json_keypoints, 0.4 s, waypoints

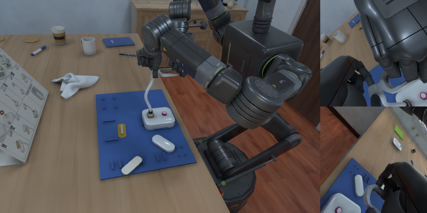R 399 49 240, 17 0 -98, 0 100 0, 25, tips 16 20 106, 16 75 107, 6 44 73, -10 40 65, -21 39 58. L 495 48 242, -3 0 -100, 2 100 0, 8, tips 18 -30 106, 18 -61 108, 6 -45 62, -10 -43 56, -22 -42 50. Base. Camera 679 696 626, -26 -74 -62, -96 27 8
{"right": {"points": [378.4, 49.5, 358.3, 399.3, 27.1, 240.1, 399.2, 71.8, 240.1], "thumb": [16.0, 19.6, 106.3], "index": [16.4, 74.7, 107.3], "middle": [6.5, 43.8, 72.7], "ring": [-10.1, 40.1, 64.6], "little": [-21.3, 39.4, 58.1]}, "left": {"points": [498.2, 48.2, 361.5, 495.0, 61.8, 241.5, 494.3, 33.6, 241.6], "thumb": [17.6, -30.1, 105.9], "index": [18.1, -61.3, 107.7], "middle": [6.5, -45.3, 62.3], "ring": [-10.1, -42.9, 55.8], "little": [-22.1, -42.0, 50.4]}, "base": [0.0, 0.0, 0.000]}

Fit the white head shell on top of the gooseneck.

{"right": {"points": [378.2, 49.5, 358.5, 399.2, 34.8, 240.3, 399.1, 64.1, 240.3], "thumb": [17.0, 26.7, 105.3], "index": [17.4, 67.1, 105.1], "middle": [6.5, 43.8, 68.6], "ring": [-10.0, 40.1, 60.2], "little": [-20.5, 39.9, 54.5]}, "left": {"points": [498.2, 48.4, 361.0, 494.9, 60.9, 241.0, 494.2, 35.0, 241.1], "thumb": [17.6, -30.6, 106.4], "index": [18.6, -59.3, 107.2], "middle": [6.5, -44.5, 62.9], "ring": [-10.5, -42.4, 56.5], "little": [-21.8, -42.0, 50.2]}, "base": [0.0, -0.1, 0.000]}
